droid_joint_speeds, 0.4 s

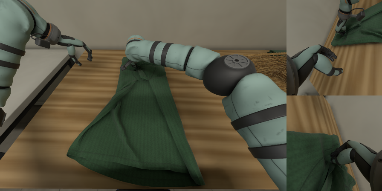R joints 118 23 -89 54 82 -62 56, 754 49 28, 22 -18 -96, 89 45 12, 0, tips 11 36 104, 19 43 106, 4 36 104. L joints 81 59 -17 83 112 -109 28, 664 263 121, 0 -1 -100, -78 63 0, 35, tips 13 -16 105, 17 -63 105, 3 -63 105. Torso joints 84. Base. Head 0 30. Camera 274 1 363, 62 0 -78, 0 -100 0

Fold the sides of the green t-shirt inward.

[0.00, 0.00, 0.00, 0.00, 0.00, 0.00, 0.00, 0.64, -0.012, -0.137, 0.054, 0.008, 0.107, 0.035, -0.005, 0.087, 0.021, 0.00, 0.00, 0.00, 0.00, 0.00, 0.00, 0.00, 0.57, 0.000, 0.000, 0.000, 0.000, 0.000, 0.000, 0.000, 0.000, 0.000, 0.000, 0.000, 0.000, 0.000, 0.00, 0.00]
